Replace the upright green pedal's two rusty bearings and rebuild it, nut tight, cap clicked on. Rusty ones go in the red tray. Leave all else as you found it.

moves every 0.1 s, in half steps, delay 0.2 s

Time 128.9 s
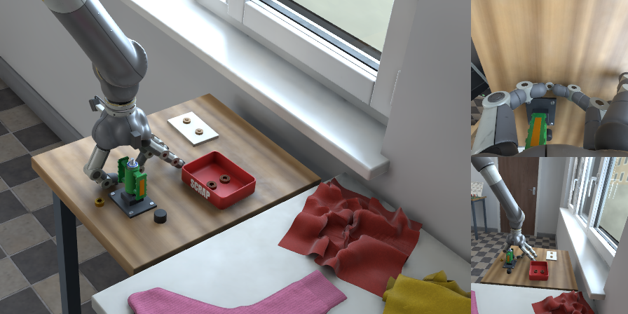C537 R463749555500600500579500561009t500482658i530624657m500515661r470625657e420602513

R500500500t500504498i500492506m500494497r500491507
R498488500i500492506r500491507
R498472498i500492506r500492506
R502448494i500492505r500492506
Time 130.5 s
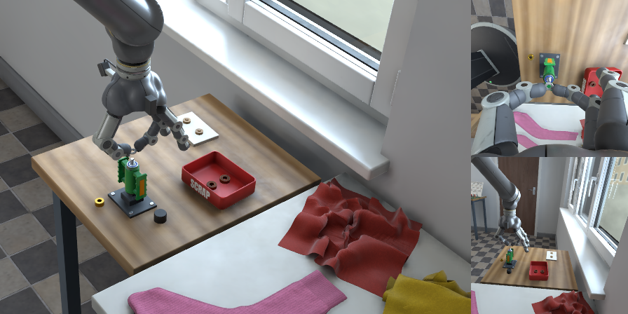C537 R470718539500600500578500563009t500482658i530595676m500515660r470596676e415585489

hold
R502508500
R502516500
R500520500
R498522500
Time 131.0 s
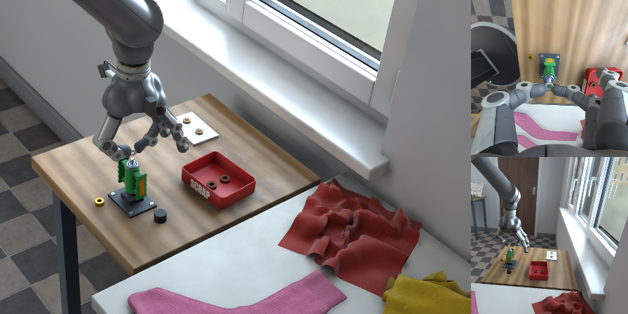C537 R471720539500600500577500563009t500482658i530595676m500515660r470595676e416585491

R498520500
R500518500
R500512498
hold
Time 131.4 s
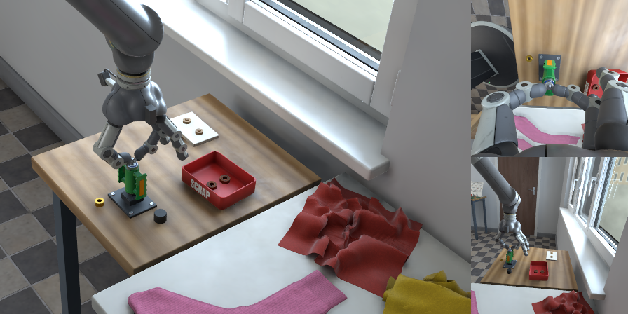C537 R470724540500600500577500563009t500482658i530595676m500515660r470595676e417587493

hold
hold
R500500500500498500500t500502499m500497499
R500500500500496500500t500501500m500499500
